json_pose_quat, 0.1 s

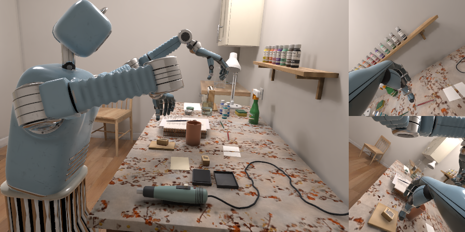R 331 381 170, 1 8 -100, 18 98 9, 54, tips 16 54 128, 25 125 128, 7 124 127, -11 125 122, -28 127 107. L 578 550 335, 0 1 -100, -98 -17 0, 46, tips 16 -58 128, 25 -121 127, 7 -120 127, -11 -121 122, -27 -124 106. Camera 474 -767 460, -7 97 -25, 100 8 4
{"right": {"position": [0.331, 0.381, 0.170], "rotation": [0.003, 0.091, 0.995, 0.043], "gripper": 0.054, "thumb": [0.016, 0.054, 0.128], "index": [0.025, 0.125, 0.128], "middle": [0.007, 0.124, 0.127], "ring": [-0.011, 0.125, 0.122], "little": [-0.028, 0.127, 0.107]}, "left": {"position": [0.578, 0.550, 0.335], "rotation": [0.004, -0.766, 0.643, 0.003], "gripper": 0.046, "thumb": [0.016, -0.058, 0.128], "index": [0.025, -0.121, 0.127], "middle": [0.007, -0.120, 0.127], "ring": [-0.011, -0.121, 0.122], "little": [-0.027, -0.124, 0.106]}}

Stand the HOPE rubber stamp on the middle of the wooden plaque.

{"right": {"position": [0.331, 0.379, 0.172], "rotation": [0.002, 0.090, 0.995, 0.041], "thumb": [0.016, 0.053, 0.128], "index": [0.025, 0.124, 0.128], "middle": [0.007, 0.125, 0.127], "ring": [-0.011, 0.125, 0.123], "little": [-0.028, 0.128, 0.106]}, "left": {"gripper": 0.047, "thumb": [0.016, -0.058, 0.127], "middle": [0.007, -0.121, 0.127], "ring": [-0.011, -0.121, 0.123], "little": [-0.027, -0.123, 0.106]}}
